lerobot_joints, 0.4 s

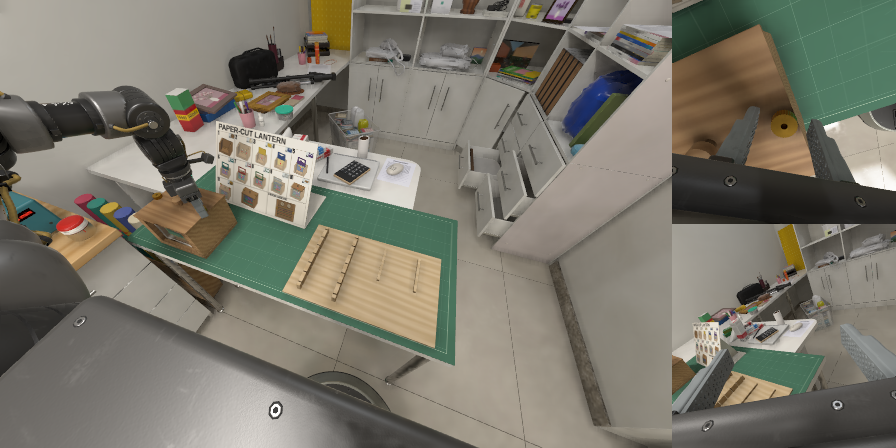R joints -39 57 65 132 -37 16 -88, 414 -438 383, 83 56 -7, 54 -83 -15, 110. L joints 120 67 -133 93 -74 10 -103, 452 565 160, 0 0 -100, -59 -81 0, 50. Torso joints 705. Base. Head 18 49. Camera 124 24 644, 62 20 -76, 31 -95 0
{"right_j1.pos": -39.0, "right_j2.pos": 57.2, "right_j3.pos": 64.9, "right_j4.pos": 132.1, "right_j5.pos": -37.5, "right_j6.pos": 16.4, "right_j7.pos": -88.4, "right_grip.pos": 100, "left_j1.pos": 119.9, "left_j2.pos": 67.3, "left_j3.pos": -133.3, "left_j4.pos": 93.0, "left_j5.pos": -74.1, "left_j6.pos": 10.4, "left_j7.pos": -103.4, "left_grip.pos": 45, "t1.pos": 705.4, "forward.pos": 0.0, "left.pos": 0.0, "turn_left.pos": 0.0, "pan.pos": 18.2, "tilt.pos": 49.3}

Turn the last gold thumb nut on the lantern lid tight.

{"right_j1.pos": -39.0, "right_j2.pos": 57.3, "right_j3.pos": 65.0, "right_j4.pos": 132.1, "right_j5.pos": -37.5, "right_j6.pos": 16.3, "right_j7.pos": -88.3, "right_grip.pos": 100, "left_j1.pos": 131.9, "left_j2.pos": 69.2, "left_j3.pos": -132.7, "left_j4.pos": 99.1, "left_j5.pos": -81.9, "left_j6.pos": 7.4, "left_j7.pos": -100.6, "left_grip.pos": 45, "t1.pos": 704.8, "forward.pos": 0.0, "left.pos": 0.0, "turn_left.pos": 0.0, "pan.pos": 18.1, "tilt.pos": 49.3}
